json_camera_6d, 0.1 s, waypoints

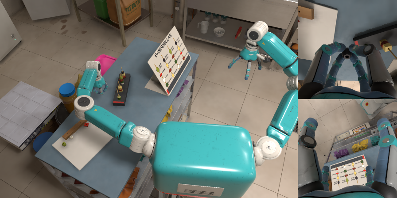R 479 -159 1220, 5 62 78, -99 -6 11, 126, tips 0 -73 123, 72 0 123, 0 72 123, -72 0 123. L -298 -48 1534, 6 62 78, -34 -72 60, 14, tips 0 13 123, 14 0 123, 0 -15 123, -14 0 123. Base. Camera 1313, -5 -62 -78
{"right": {"position": [0.479, -0.159, 1.220], "rotation": [-0.118, 0.780, -0.615, -0.992, -0.063, 0.111], "gripper": 0.126, "thumb": [0.000, -0.073, 0.123], "index": [0.072, 0.000, 0.123], "middle": [0.000, 0.072, 0.123], "ring": [-0.072, 0.000, 0.123]}, "left": {"position": [-0.298, -0.048, 1.534], "rotation": [-0.937, 0.306, -0.167, -0.343, -0.724, 0.599], "gripper": 0.014, "thumb": [0.000, 0.013, 0.123], "index": [0.014, 0.000, 0.123], "middle": [0.000, -0.015, 0.123], "ring": [-0.014, 0.000, 0.123]}, "base": [0.000, 0.000, 0.000]}

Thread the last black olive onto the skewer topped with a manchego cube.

{"right": {"position": [0.480, -0.159, 1.220], "rotation": [-0.118, 0.780, -0.615, -0.992, -0.062, 0.112], "gripper": 0.126, "thumb": [0.000, -0.073, 0.123], "index": [0.072, 0.000, 0.123], "middle": [0.000, 0.072, 0.123], "ring": [-0.072, 0.000, 0.123]}, "left": {"position": [-0.246, -0.103, 1.555], "rotation": [-0.936, 0.308, -0.171, -0.348, -0.727, 0.592], "gripper": 0.000, "thumb": [0.000, 0.001, 0.117], "index": [-0.004, 0.000, 0.113], "middle": [0.000, 0.002, 0.114], "ring": [0.003, 0.000, 0.114]}, "base": [0.000, 0.000, 0.000]}
